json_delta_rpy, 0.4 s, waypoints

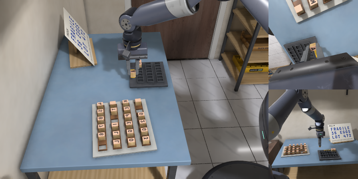R 650 -121 78, -1 0 -100, 94 35 -1, 21. Camera 406 643 698, 22 -71 -67, -96 -29 -1

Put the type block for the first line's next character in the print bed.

{"arm": {"position": {"x": -0.1, "y": -80.0, "z": -5.4}, "rotation": {"roll": 0.0, "pitch": -0.1, "yaw": -1.3}, "grip": 0.10}}
